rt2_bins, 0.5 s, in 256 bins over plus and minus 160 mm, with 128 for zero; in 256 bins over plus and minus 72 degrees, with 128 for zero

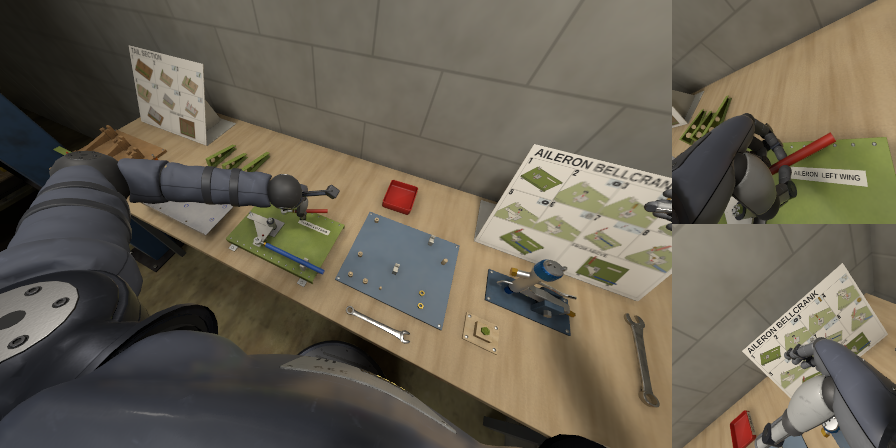R 462 -384 359, 58 69 -43, 63 -72 -29, 96, tips 15 -12 123, 21 106 124, 4 106 125, -13 107 122, -28 104 102. L 488 235 65, -4 -2 -100, -94 -35 4, 1, tips 18 -34 106, 19 -56 108, 6 -45 63, -10 -43 56, -22 -42 51. Base. Head 17 56. Camera 118 21 613, 54 16 -83, 29 -96 0

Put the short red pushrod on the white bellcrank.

0 128 128 128 128 128 128 0 128 128 128 128 128 128 128 128 128 128 128 128 128 128 128 136 192 131 127 129 185 255 128 128 128 128 128 128 128 128 128 128 128 128 128 128 128 128 128 128 128 128
